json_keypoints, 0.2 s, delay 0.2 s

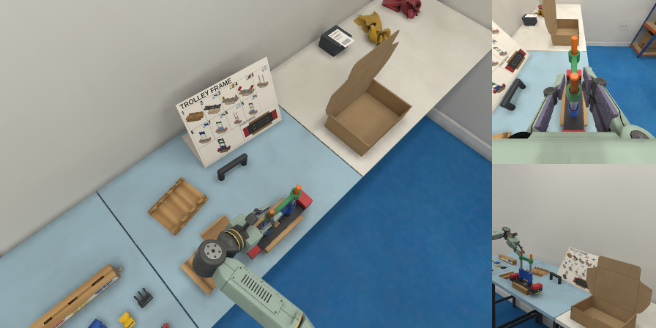R 625 -526 286, 0 -89 -46, -100 -1 1, 30. Base. Camera 486 -270 1142, 32 -33 -89, -67 -74 3
{"arm": {"points": [624.3, -420.1, 342.0, 649.9, -526.2, 286.1, 599.5, -526.5, 286.3]}, "base": [0.0, 0.0, 0.000]}

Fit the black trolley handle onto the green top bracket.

{"arm": {"points": [623.9, -412.4, 354.1, 649.6, -518.4, 298.1, 599.1, -518.7, 298.3]}, "base": [-0.1, -0.2, 0.000]}
